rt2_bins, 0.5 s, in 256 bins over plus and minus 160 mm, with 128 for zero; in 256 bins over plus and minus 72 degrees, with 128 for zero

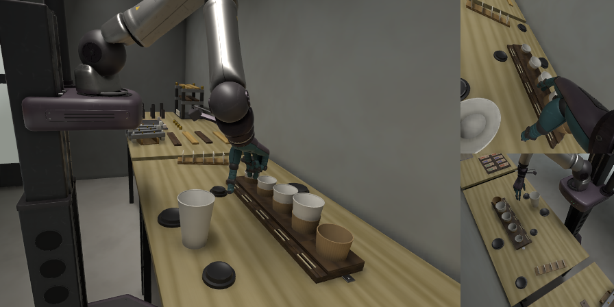R 366 -277 173, 2 0 -100, 80 60 1, 96, tips 15 -12 123, 23 106 124, 7 106 125, -10 40 66, -22 39 60. Base. Camera 68 -852 448, 39 87 -30, 92 -39 7

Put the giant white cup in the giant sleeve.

0 62 144 118 128 129 128 0 128 128 128 128 128 128 128 128 128 128 128 128 128 128 128 128 128 128
